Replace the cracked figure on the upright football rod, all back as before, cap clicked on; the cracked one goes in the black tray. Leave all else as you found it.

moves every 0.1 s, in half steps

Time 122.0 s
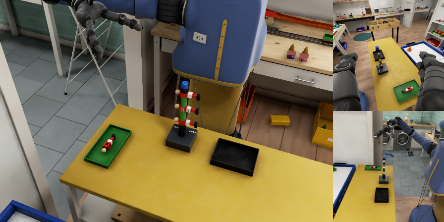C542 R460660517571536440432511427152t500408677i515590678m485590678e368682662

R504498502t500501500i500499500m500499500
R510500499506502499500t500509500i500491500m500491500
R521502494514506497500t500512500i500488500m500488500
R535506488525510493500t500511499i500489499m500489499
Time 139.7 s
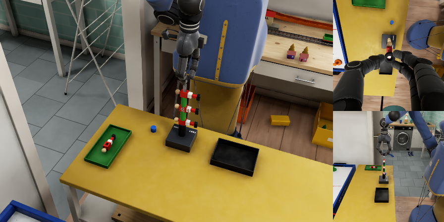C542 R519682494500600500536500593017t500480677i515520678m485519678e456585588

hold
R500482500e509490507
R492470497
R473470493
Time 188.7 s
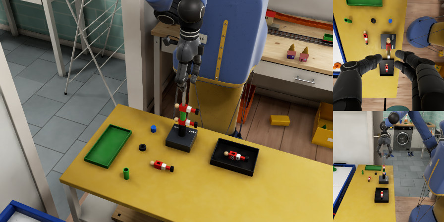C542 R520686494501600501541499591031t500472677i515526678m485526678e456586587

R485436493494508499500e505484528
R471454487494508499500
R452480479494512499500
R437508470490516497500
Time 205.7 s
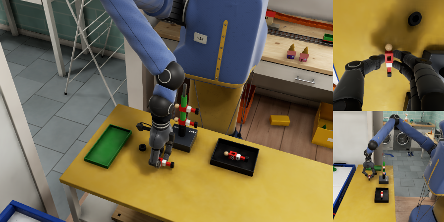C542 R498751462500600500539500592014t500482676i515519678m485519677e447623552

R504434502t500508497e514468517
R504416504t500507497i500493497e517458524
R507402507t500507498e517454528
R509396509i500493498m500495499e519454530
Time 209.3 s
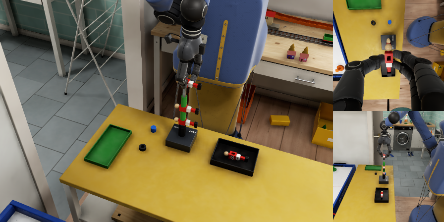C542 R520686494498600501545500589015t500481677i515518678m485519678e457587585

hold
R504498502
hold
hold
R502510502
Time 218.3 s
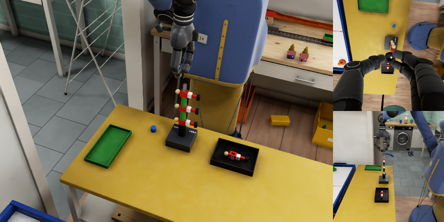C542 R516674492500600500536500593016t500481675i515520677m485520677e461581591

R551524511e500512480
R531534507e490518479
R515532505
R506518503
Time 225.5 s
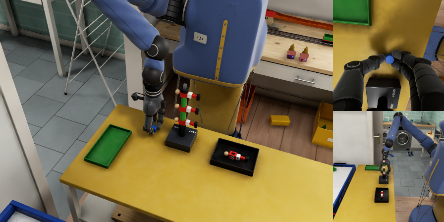C542 R491757508500600500536500593014t500480676i515517678m485517678e420620576

Rt500510497i500492498m500492498
Rt500511496i500491497m500492497
Rm500492497
hold
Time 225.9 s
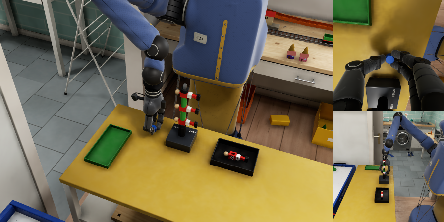C542 R491757508500600500536500593010t500483676i515516678m485515678e420620576

hold
R502482502
R502466502
R504454502
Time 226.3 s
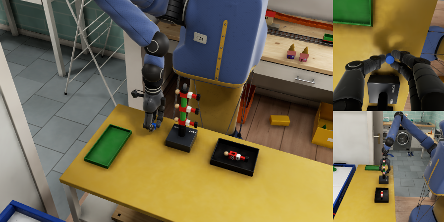C542 R491752508500600500536500593010t500483676i515516678m485515678e420618578

R504446500
R504428500e511466527
R506412499e516456535
R510402497e518456534
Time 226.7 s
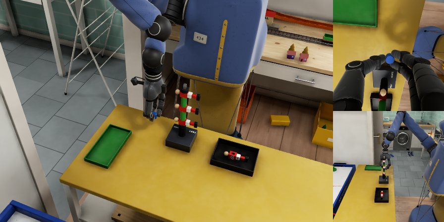C542 R492736508500600500536500593010t500483676i515516678m485515678e422610585

R512398497e519458532
R514398495e523458532
R517398494e529458527
R521398492e534458523
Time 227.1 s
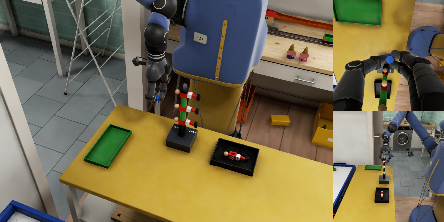C542 R494713507500600500536500593010t500483676i515516678m485515678e428600592

R527398489e538458518
R531400489e544460516
R535404486e549460511
R540406482e555462504
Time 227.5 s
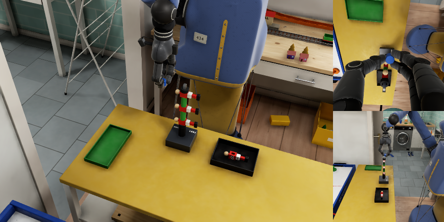C542 R501692504500600500536500593010t500483676i515516678m485515678e437591597

R548410479e560464498
R556418476e567468491
R564428473e571472485
R565450471e564480475
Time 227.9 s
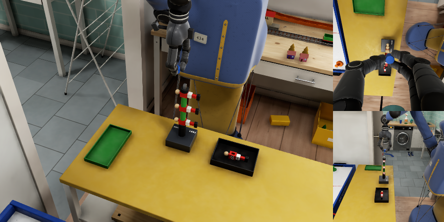C542 R513675498500600500536500593010t500483676i515516678m485515678e452583596

R563474471e551492471
R550506479e529506467
R537526484498502500500
R523534492
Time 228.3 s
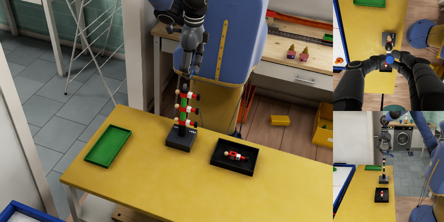C542 R523677493500600500537500593010t500483676i515516678m485515678e461583589

R512532499
R504518502
hold
hold
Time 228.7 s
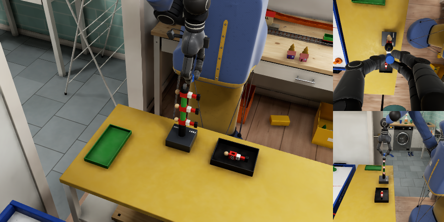C542 R523681493500600499537500593010t500483676i515516678m485515678e459585587

hold
R494504501504500502500
R484510504508500503500
R484512504508500503500
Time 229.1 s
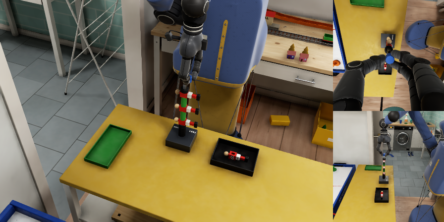C542 R521683494499600503537497593010t500483676i515516678m485515678e460585586

R486510503
R494508503502500502500
R498508504
R504508502
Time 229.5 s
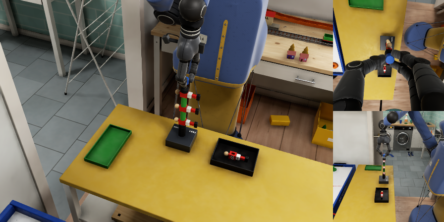C542 R519685494498600505537496593010t500483676i515516678m485515678e460586585

R504506500
R502506502
R502506502
hold
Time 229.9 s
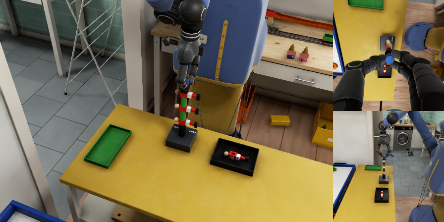C542 R519687494498600505537496593010t500483676i515516678m485515678e459586584

hold
R504498502
hold
R502500502t500511496i500489496m500491497
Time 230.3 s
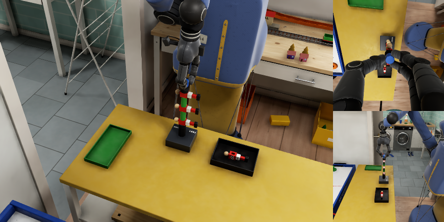C542 R519687494498600505537496593010t500483676i515516678m485515677e459587584

R502506502t500519492i500483493m500485494
R502510502t500523489i500480491m500482492
R504512502m500482492
R504510502i500480491m500482492
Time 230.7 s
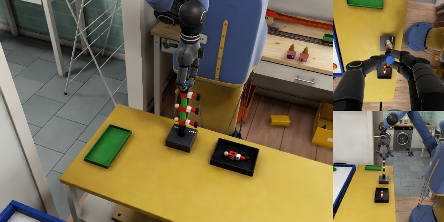C542 R519689494498600505537496593007t500484675i515515677m485514677e458588583

R504510502
R504514502e499504494
R504518502
R504522502
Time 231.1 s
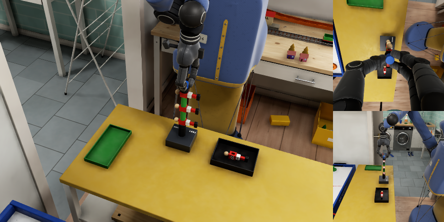C542 R519690494498600505537496593007t500484675i515514677m485513676e458587583

Rt500523489i500482493
hold
hold
R504512502
R504506502
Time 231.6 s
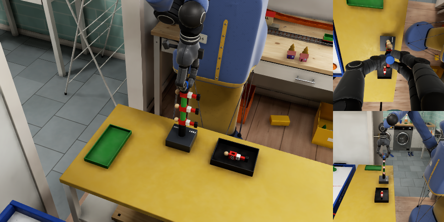C542 R519690494498600505537496593007t500484675i515515677m485513676e458587583

R504500502
R504496502
R504494502
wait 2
Rt500512495i500490496m500491496
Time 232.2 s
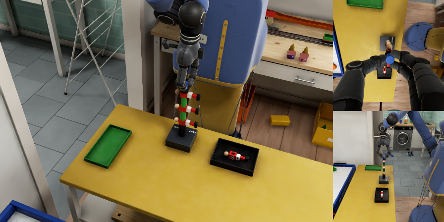C542 R519690494498600505537496593008t500484675i515515677m485514677e458587583

Rt500501500i500499500m500499500
Rt500499500i500501500m500501500
Rt500498500i500503500m500503500
Rt500497499i500504499m500503499
Rt500493500i500508500m500508500
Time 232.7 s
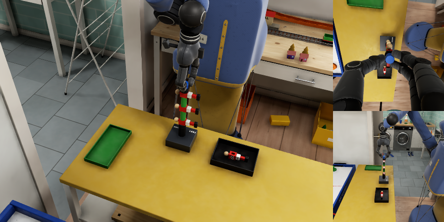C542 R519689494498600505537496593014t500481676i515518678m485517677e458587583

Rt500492500i500508500m500509500
Rt500495501m500507501
Ri500502501m500503501
hold
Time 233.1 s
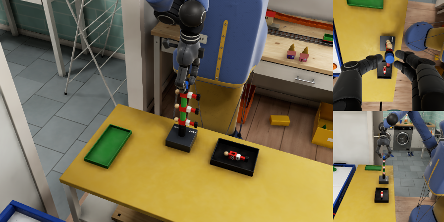C542 R519689494498600505537496593029t500474676i515526678m485525678e458587583

R502490502t500490500i500509500m500509500
R504474502t500482500i500517500m500518500
R504460502498502500500t500481500i500519500m500519500
R504452502496506500500
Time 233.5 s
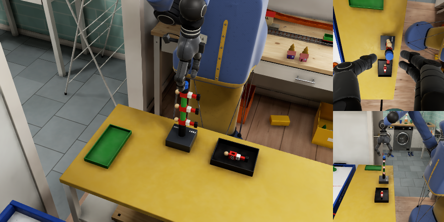C542 R519683494498600504538497593062t500456677i515542678m485542678e460585585

R501454506492512497500
R501460510485518495500
R498466516483524494500
R498472522481526492500
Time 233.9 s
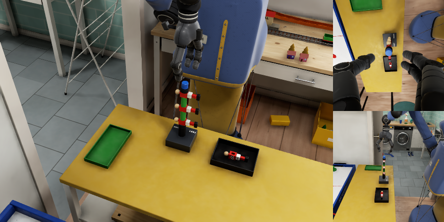C542 R519675496502600493552505586069t500453676i515545678m485545678e452585592

R496480524481526490500e430516543
R495486527481526490500
R497488528483526490500
R497490528483526488500
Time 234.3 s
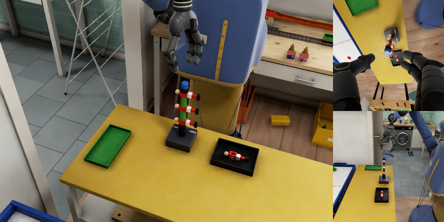C542 R517672502507597478569511572069t500453676i515545678m485545678e438588602

R497490526482526486500
R495490527484524486500
R495490529484524486500
R495488529484524484500
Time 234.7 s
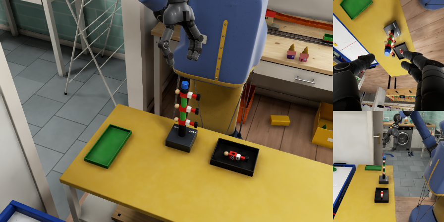C542 R515670507512592464582511556069t500453676i515545678m485545678e424594610

R495486529484524482500
R493486529484524482500e449528547
R495486529486522483500e455524549
R495486531488518485500
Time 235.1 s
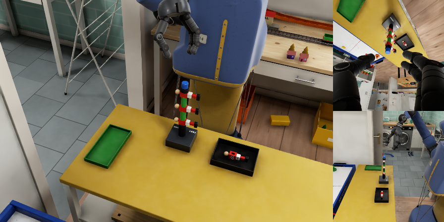C542 R513667513516586451592505539069t500453676i515545678m485545678e414599620

R497486526491514487500
R496488521493510489500
R499492512495506494500
hold
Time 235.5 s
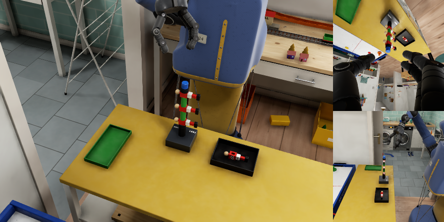C542 R512665517518582446595500532069t500453676i515545678m485545678e408603627

R504498502500500500500
hold
hold
hold
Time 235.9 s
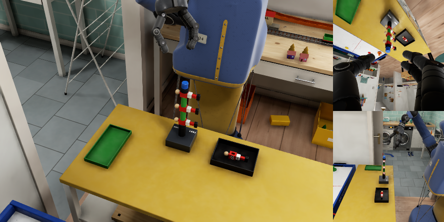C542 R512665517519582446595500533069t500453676i515545678m485545678e408603627

hold
hold
hold
hold
